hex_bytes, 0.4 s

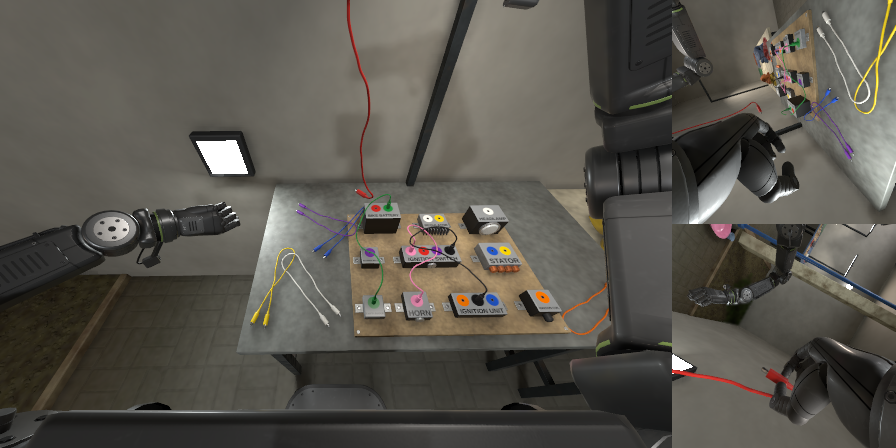R 15 -1 353, -58 28 76, -79 0 -61, 0, tips 16 29 90, 16 47 91, 5 37 53, -9 36 47, -18 35 42. L -259 401 360, 13 50 86, -99 0 15, 7, tips 14 -26 91, 15 -53 92, 5 -37 62, -8 -34 56, -18 -33 50. Base. Head 0 50. Camera 622, 0 77 64, 100 0 0

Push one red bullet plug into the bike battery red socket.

7FC818816800800800FFF80080080080080080080080080080080080080080080080B821801800800800E8A8008008008008008008008008008008008008008008005DDCB07EB800800
